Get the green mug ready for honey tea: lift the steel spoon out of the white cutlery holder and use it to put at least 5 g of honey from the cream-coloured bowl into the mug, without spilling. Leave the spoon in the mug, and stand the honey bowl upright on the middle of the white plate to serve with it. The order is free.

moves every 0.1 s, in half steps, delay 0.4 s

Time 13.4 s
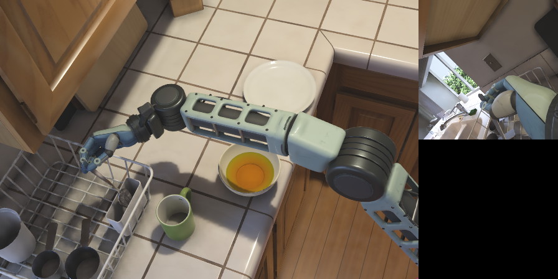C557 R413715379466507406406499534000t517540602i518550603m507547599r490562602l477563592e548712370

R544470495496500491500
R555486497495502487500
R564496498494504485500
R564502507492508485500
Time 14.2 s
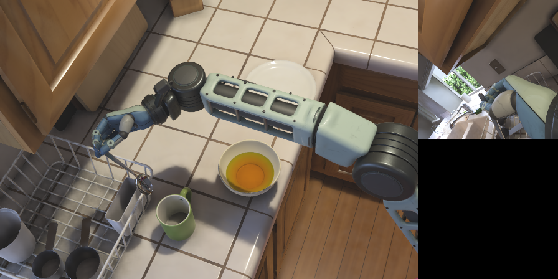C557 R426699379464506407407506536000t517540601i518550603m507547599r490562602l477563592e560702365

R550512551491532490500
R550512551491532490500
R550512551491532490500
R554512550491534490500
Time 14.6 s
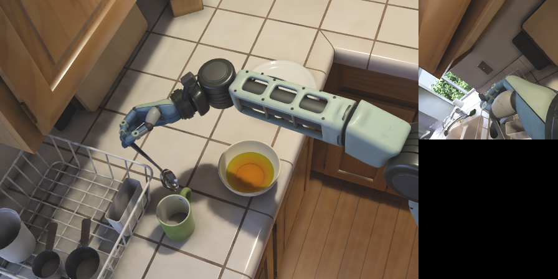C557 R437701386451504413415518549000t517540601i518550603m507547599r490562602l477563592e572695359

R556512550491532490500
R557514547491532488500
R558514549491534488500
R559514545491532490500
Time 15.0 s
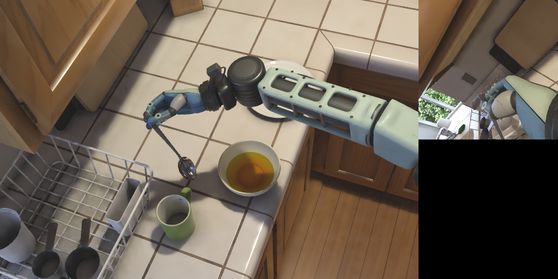C557 R447704399431503427431527567000t517540601i518550603m507547599r490562602l477563592e583690354

R561516545489530490500
R564522542489524490500
R566526539492518492500
R564532533492512494500
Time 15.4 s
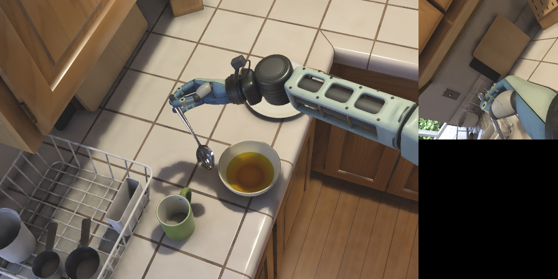C557 R459708411416505447452537579000t517540601i518550603m507547599r490562602l477563592e592687349

R559534529493506496500
R547528523493502498500
R533520515496500499500
R520512507498500499500
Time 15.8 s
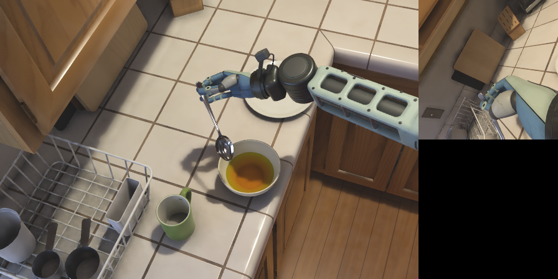C557 R473713422407507463470546584000t517540601i518550603m507547599r490562602l477563592e600686345

R509502502
R504500499
hold
hold
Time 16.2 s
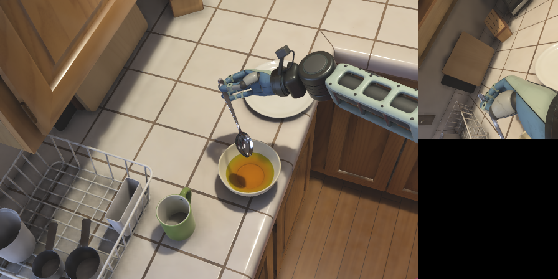C557 R483720427407507465473551582000t517540601i518550603m507547599r490562602l477563592e602685344

hold
hold
hold
R498498499
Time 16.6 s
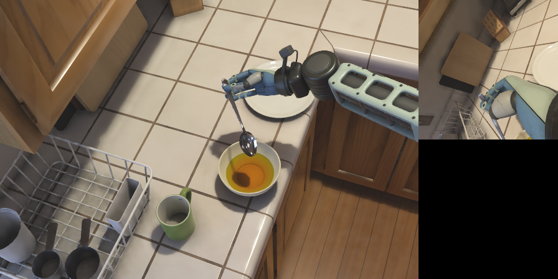C557 R484721428407508465474551582000t517540601i518550603m507547599r490562602l477563592e603685344

hold
hold
R501496496
hold
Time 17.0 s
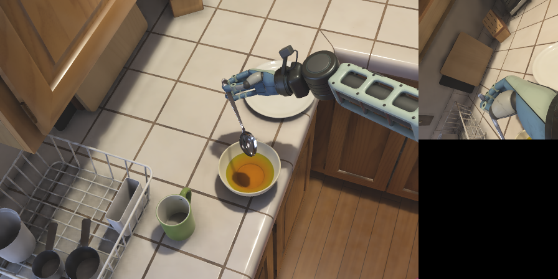C557 R484721428407508465474551582000t517540601i518550603m507547599r490562602l477563592e603685344

R501500498
R502510501500502502500
R503524505501502504500
R504542509501502506500
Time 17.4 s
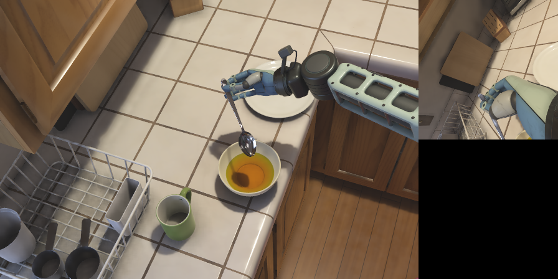C557 R484721428407508465473551582000t517540601i518550603m507547599r490562602l477563592e602685344

R505556513504504507500
R505560511504504507500
R506556507501504506500
R504548501499502502500
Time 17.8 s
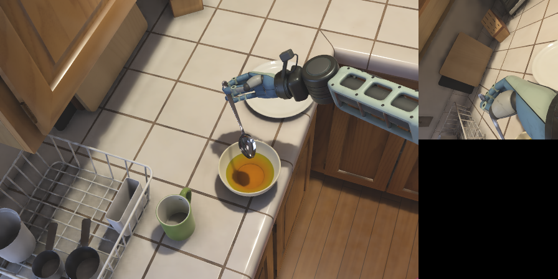C557 R484725429406506466473550582000t517540601i518550603m507547599r490562602l477563592e602685345

R503540495498500499500
R502538493498500499500
R502536491496500499500
R502532491493500498500
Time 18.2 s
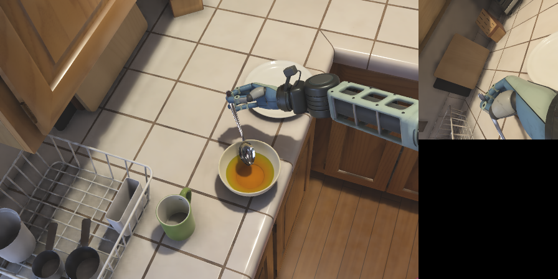C557 R485737431405502469473548584000t517540601i518550603m507547599r490562602l477563592e599686348

R503524489491500496500
R505520486488500495500
R505518486486500495500
R503516487487500497500
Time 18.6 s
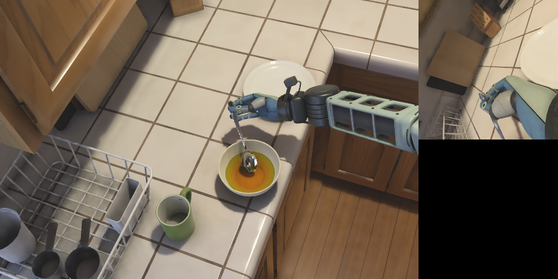C557 R486746430405502468474550582000t517540601i518550603m507547599r490562602l477563592e597687350

R501512489489500497500
R502506493491500498500
R501502496493500498500
R501504498486500495500
